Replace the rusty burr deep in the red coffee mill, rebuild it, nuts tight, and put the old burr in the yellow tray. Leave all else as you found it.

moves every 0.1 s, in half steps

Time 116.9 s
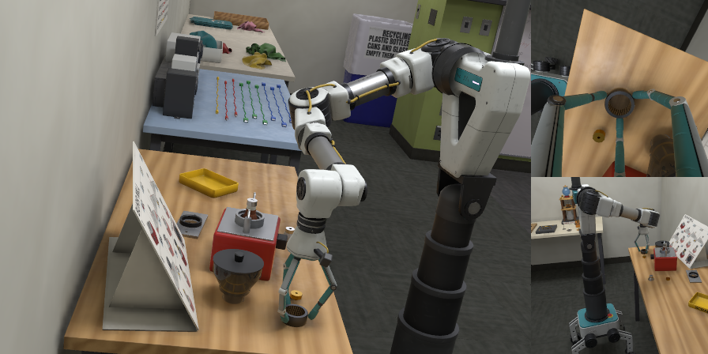C519 R546681571500600500400500508059t500465699i530519699m468519700e543590661

Rt500491501i508504500m493503500
hold
Ri503501500
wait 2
R502490498
R502476498
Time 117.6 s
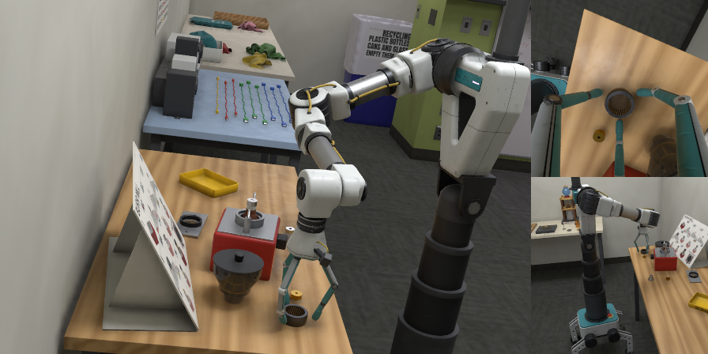C519 R546681571500600500400500508074t500457700i538522699m462522699e543590661

R502466498
R502466500
R502474500
R504484500
hold
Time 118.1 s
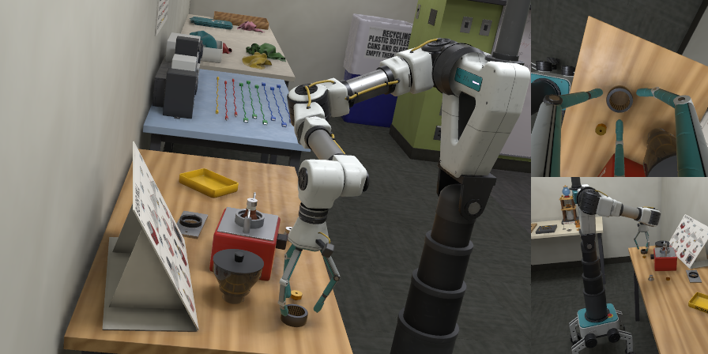C519 R546676571500600500400500508074t500457700i538522699m462522699e542588661

hold
hold
R495478512500506500500t500503500i498498500m502499500
R486456527500514500500t500508500i493496500m507496500
R474424554500526500500t500512500i490494500m510494500e468464556
R463400575500538500500t500512500i490494500m510494500e461454577
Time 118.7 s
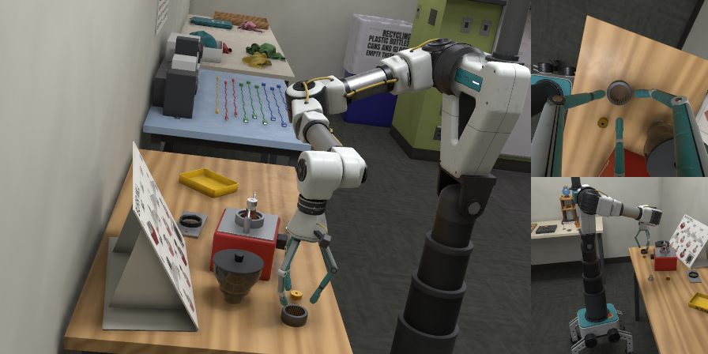C519 R544671574500600500401500514060t500465700i531518699m468518700e540586665

R456382591500546500500t500511500i490494500m510494500e459442595
R451372600500550500500t500504499i496497499m505497499
R449370604502552500500t500511497i486492496m515492496
R448374610502554500500t500502500i498499500m502499500
R442390618502556500500t500506499i493496499m507496499
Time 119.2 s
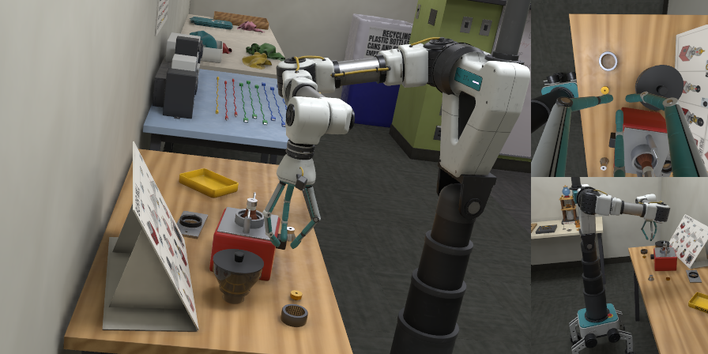C519 R534647593500600499411500545026t500480698i517509697m484509697e532574685

R437414629502556500500t500496501i504503502m495503502e491456625
R432448639502554500500t500497501e501470632
R430476645502552498500e511482634
R435496635502546498500e519494623
R444504616502540500500
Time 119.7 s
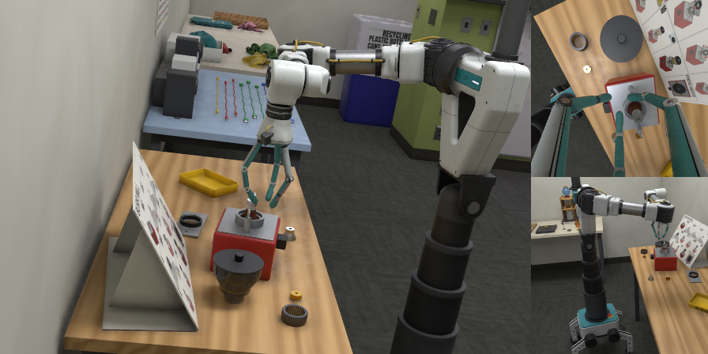C519 R520637620500600500433500574035t500476699i520512699m479512699e532569711

R460508585502530500500
R474508556502520500500
R486506531
R495502512
R500498504500502502500
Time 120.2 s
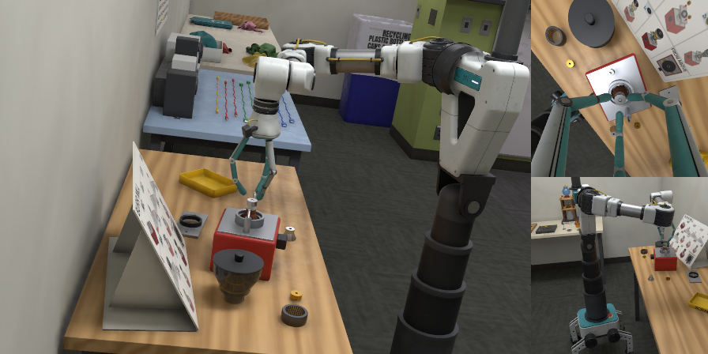C519 R514639632501600500444500583035t500476699i520512699m479512699e535569721

R502498500
hold
hold
hold
R502514498
R502528498
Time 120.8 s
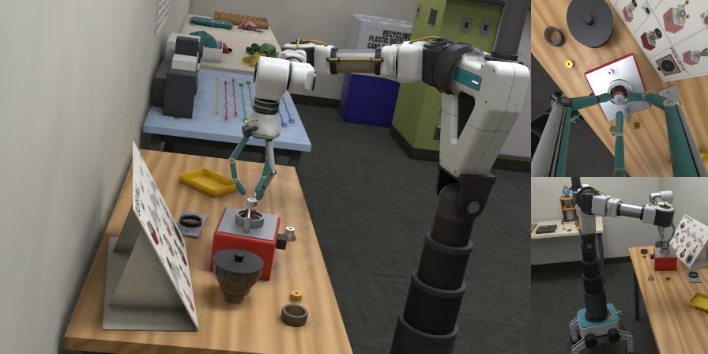C519 R514639632500600500444500583035t500476699i520512699m479512699e535570721

R502534498
R502530498
hold
hold
hold
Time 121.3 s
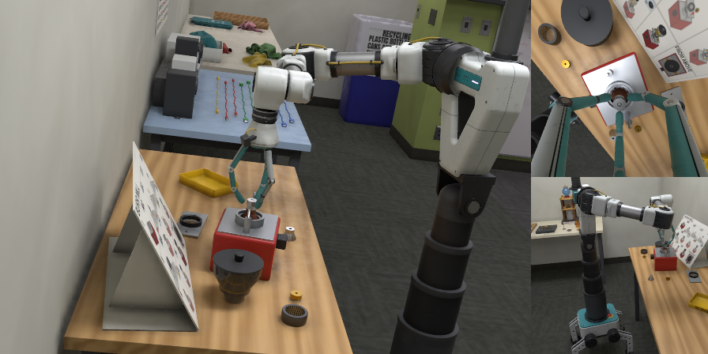C519 R514644632500600500444500583035t500476699i520512699m479512699e536572721

hold
hold
Rt500505500i497498500m504498500
hold
Rt500505500m504498500
Rt500504500i497498500m504498500
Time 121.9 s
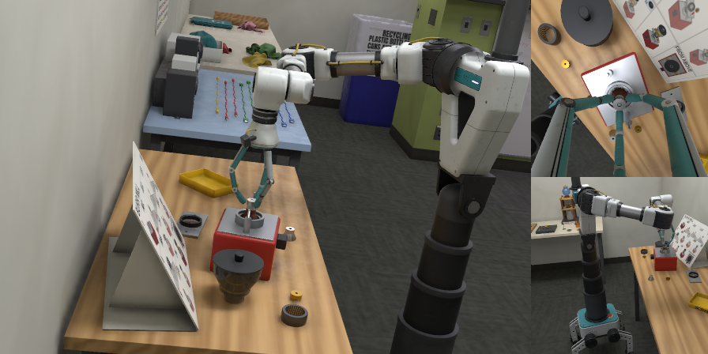C519 R514644632500600500444500583026t500481699i517510699m483510699e536572721

hold
Rt500501500i500499500m501499500
Rt500515495i483490494m518489493
Rt500521492i476486490m525485489
R502498500500490500500t500516494i482490493m519488492
R502498500500474500500m520488491
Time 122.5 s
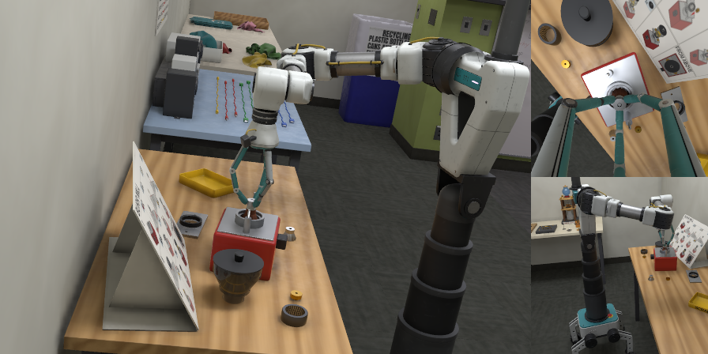C519 R514644632500600500443500582019t500485699i514507698m486509699e536573721

R502498500500448500500t500516494i481490492m522487490
R502498500502422500500t500515495i482490493m521488491e498488504
R502498500502394500500i483491493m520489492
R502498500500372500500t500516494i482490492m521488491
R502498500500354500500t500518493i479489491m524486489e498482506
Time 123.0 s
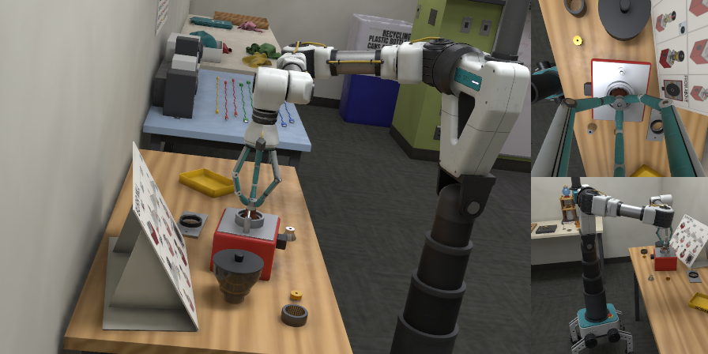C519 R514645632500600500410500543019t500484698i514507698m486508699e535571721

R502496500500346500500t500520492i476487489m527484487
R500496500500342500500t500523491i473486487m530483485
R500496500500340500500t500525490i470484486m532481484
R500496500500340500500t500526490i469484485m534480483e498482502
R500496498500340500500t500526489i468484484
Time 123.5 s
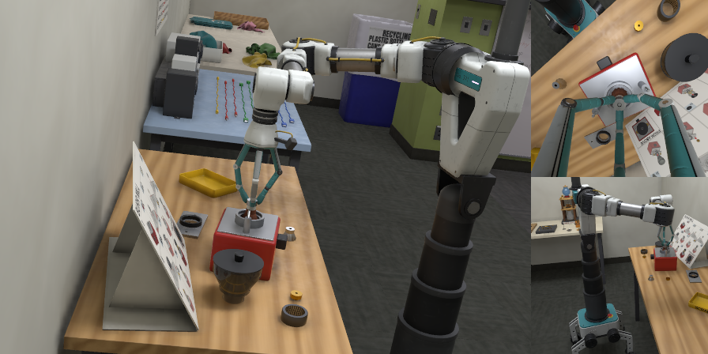C519 R515645632500600500418500443018t500485698i514507698m486508699e535568721

R500496498500340500500m533480483
R500496498500340500500t500525490i469485485e498484500
R500496498500340500500t500526489i468484484m534479482
R500496498500340500500t500527489i466483483m535478481
R500496496500340500500e498484500
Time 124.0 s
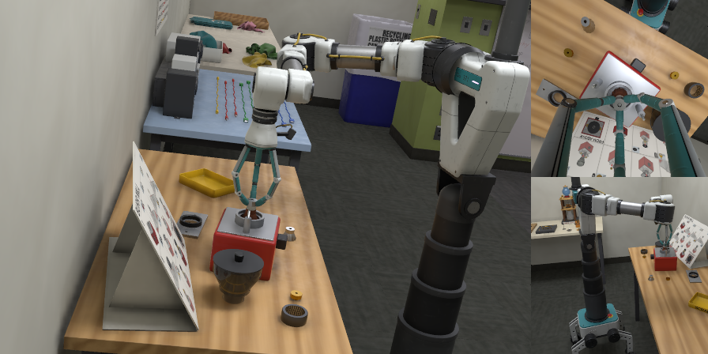C519 R515644632500600500511500401018t500485698i513507698m486508698e534565721

R500496496500340500500
R500496496500340500500
R502496496500340500500e498484498
R502496496500340500500
R502496496500340502500
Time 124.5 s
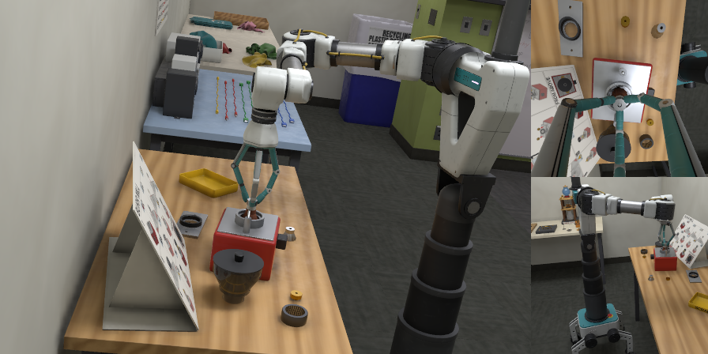C519 R514644632501600500593500463018t500485698i513507698m486509699e534562721

R502496496500340500500i466484483
R504496496500340500500e500488504
R504496496500340500500t500526490
R504496498500340500500
R504496498500366500500
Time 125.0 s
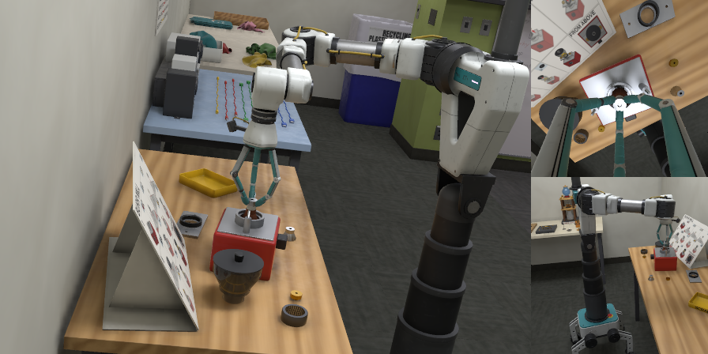C519 R514644632500600501577499564018t500485698i513507698m486508699e534560720

R504496498500410500500t500525490i467484484m534479482e500492504
hold
hold
hold
Rm535479481
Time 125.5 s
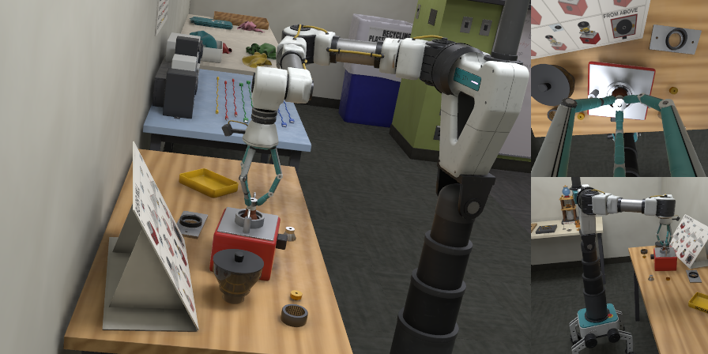C519 R514644632500600501547499588018t500485698i513507698m486508699e533559720

hold
R504496498500502500500t500513495i483492493m519489492
R504496498500504500500t500501500i499500500m500500501
Rt500499500i501500500m499500500
R504498500500506500500t500499500i501501500m499500500
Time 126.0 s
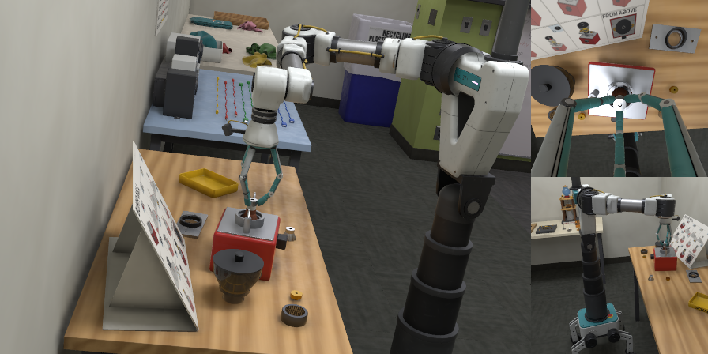C519 R514644632500600501548499588023t500483698i515508699m484510699e533559720

R504498500500530500500t500498499i501501499m499500499
R504498500500576502500t500498500i501501500m498501500
R502498500500618502500t500498500i501501500e502508506
R502498498500644502500t500499500m498501500
R502498498500654500500t500499500i501501500m498501500
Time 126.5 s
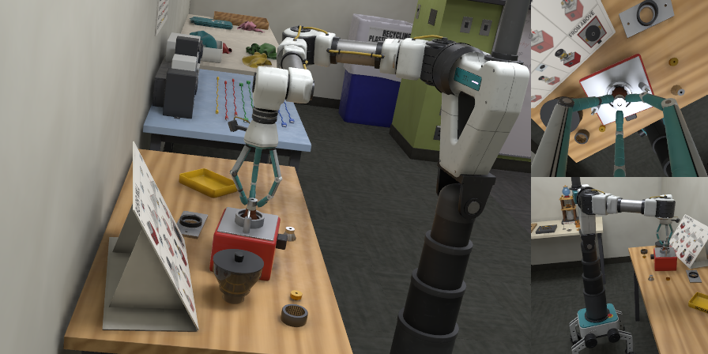C519 R514644632500600500589500545027t500481698i517510698m482511699e534560721

R502498498500658500500t500498501i502501501e502512506
R502498500500660500500t500497501i502501501m498501500
R502498500500660500500t500497501i502501501
R502498500500660500500e502512504
R502498498500660500500i501501500
